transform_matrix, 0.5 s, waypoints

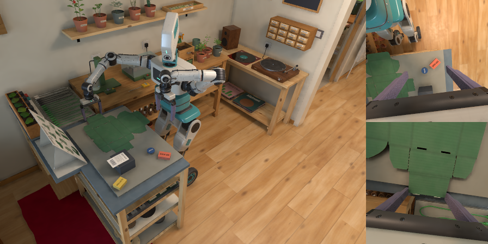R 564 -333 30, 1 0 -100, 100 -1 0, 121. L 350 290 322, 0 0 -100, 0 100 0, 128. Base. Camera 1168 1281 1307, -54 -55 -63, -74 67 5
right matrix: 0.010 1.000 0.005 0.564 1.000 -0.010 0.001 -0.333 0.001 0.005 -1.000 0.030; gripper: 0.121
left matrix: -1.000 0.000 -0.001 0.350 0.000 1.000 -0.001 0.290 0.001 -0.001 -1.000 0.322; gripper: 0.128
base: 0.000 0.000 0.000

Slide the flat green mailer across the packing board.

right matrix: -0.004 1.000 -0.003 0.499 1.000 0.004 0.005 -0.300 0.005 -0.003 -1.000 0.031; gripper: 0.108
left matrix: -1.000 0.000 0.000 0.350 0.000 1.000 0.000 0.290 0.000 0.000 -1.000 0.322
